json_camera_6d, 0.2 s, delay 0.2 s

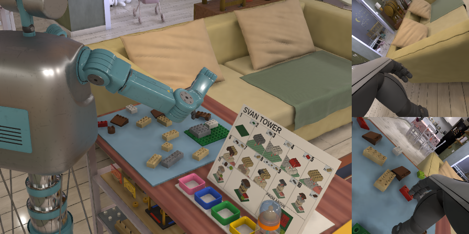R 45 -21 2015, 0 87 50, -59 -40 70, 77, tips 15 1 124, 21 92 125, 4 92 125. L -470 -236 2207, -1 87 50, -27 48 -83, 73, tips 15 -3 124, 21 -91 125, 4 -91 125. Base. Camera 1852, 1 -87 -50
{"right": {"position": [0.045, -0.021, 2.015], "rotation": [-0.810, 0.291, -0.509, -0.586, -0.402, 0.703], "gripper": 0.077, "thumb": [0.015, 0.001, 0.124], "index": [0.021, 0.092, 0.125], "middle": [0.004, 0.092, 0.125]}, "left": {"position": [-0.470, -0.236, 2.207], "rotation": [0.962, 0.145, -0.233, -0.274, 0.480, -0.834], "gripper": 0.073, "thumb": [0.015, -0.003, 0.124], "index": [0.021, -0.091, 0.125], "middle": [0.004, -0.091, 0.125]}, "base": [0.000, 0.000, 0.000]}

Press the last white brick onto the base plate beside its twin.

{"right": {"position": [-0.051, -0.039, 2.048], "rotation": [-0.804, 0.298, -0.514, -0.594, -0.405, 0.695], "gripper": 0.076, "thumb": [0.015, 0.001, 0.124], "index": [0.021, 0.092, 0.125], "middle": [0.004, 0.092, 0.125]}, "left": {"position": [-0.470, -0.236, 2.207], "rotation": [0.962, 0.144, -0.233, -0.274, 0.480, -0.833], "gripper": 0.073, "thumb": [0.015, -0.002, 0.124], "index": [0.021, -0.091, 0.125], "middle": [0.004, -0.091, 0.125]}, "base": [0.000, 0.000, 0.000]}
